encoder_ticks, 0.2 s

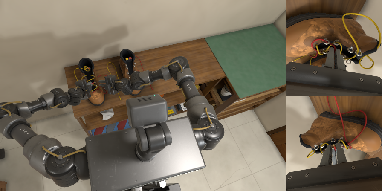R joints 75 10 -114 94 -5 -37 33, 567 104 137, 54 63 -56, -68 -7 -73, 14. L joints 69 46 -103 112 -13 -40 30, 577 175 127, 66 -36 -66, 73 11 67, 4. Torso joints 840. Base. Camera -26 91 1196, 39 -19 -90, -24 -97 10
2905,2167,751,3120,1991,1630,2419,14,2830,2570,879,3317,1896,1589,2384,4,840,0,0,2048

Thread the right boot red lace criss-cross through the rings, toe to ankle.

2899,2122,757,3113,1934,1496,2439,14,2835,2551,881,3304,1863,1565,2410,0,840,0,0,2048
